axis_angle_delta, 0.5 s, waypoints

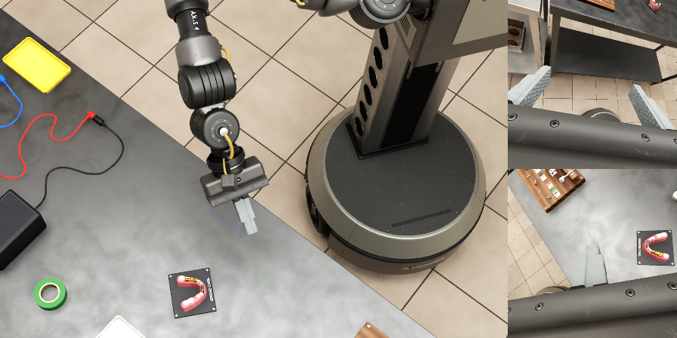R 388 -600 171, 67 13 -73, 13 -99 -6, 0. L 504 74 216, 19 -76 -62, -90 -39 20, 110. Camera 934 -780 1578, -42 14 -90, 27 96 2

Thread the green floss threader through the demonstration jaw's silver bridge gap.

right position: -1.9 -4.5 -8.8; rotation: -0.33 0.28 0.90 15.2
left position: 0.0 0.0 0.0
